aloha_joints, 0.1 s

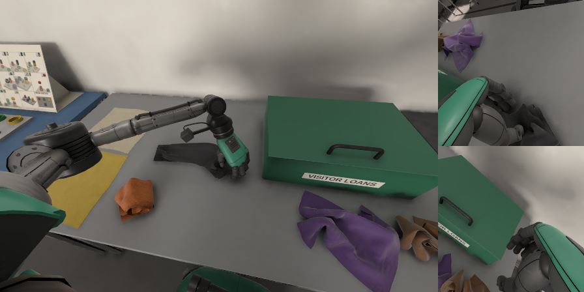R joints 80 99 -49 120 97 -71 12, 426 -374 283, 0 0 -100, 98 21 0, 47, tips 15 16 124, 21 78 125, 4 78 125, -13 78 122, -27 80 109. L joints 67 44 -69 99 91 -82 -70, 438 122 19, 10 18 -98, 47 86 20, 33, tips 15 -23 124, 21 -71 125, 4 -72 125, -13 -70 122, -28 -72 109. Torso joints 229. Base. Head 19 40. Camera 141 28 479, 62 25 -74, 32 -95 -5
[1.161, 0.775, -1.207, 1.731, 1.595, -1.426, -1.218, 0.34, 0.015, -0.023, 0.124, 0.021, -0.071, 0.125, 0.004, -0.072, 0.125, -0.013, -0.070, 0.122, -0.028, -0.072, 0.109, 1.391, 1.732, -0.863, 2.100, 1.687, -1.247, 0.211, 0.49, 0.015, 0.016, 0.124, 0.021, 0.078, 0.125, 0.004, 0.078, 0.125, -0.013, 0.078, 0.122, -0.027, 0.080, 0.109, 0.229, 0.000, 0.000, 0.000, 0.331, 0.700]

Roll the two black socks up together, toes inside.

[1.170, 0.772, -1.221, 1.737, 1.563, -1.432, -1.201, 0.17, 0.016, -0.038, 0.121, 0.021, -0.064, 0.124, 0.004, -0.068, 0.124, -0.013, -0.066, 0.122, -0.028, -0.068, 0.109, 1.391, 1.730, -0.862, 2.099, 1.686, -1.249, 0.211, 0.49, 0.015, 0.016, 0.124, 0.021, 0.078, 0.125, 0.004, 0.078, 0.125, -0.013, 0.078, 0.122, -0.027, 0.080, 0.109, 0.229, 0.000, 0.000, 0.000, 0.330, 0.700]
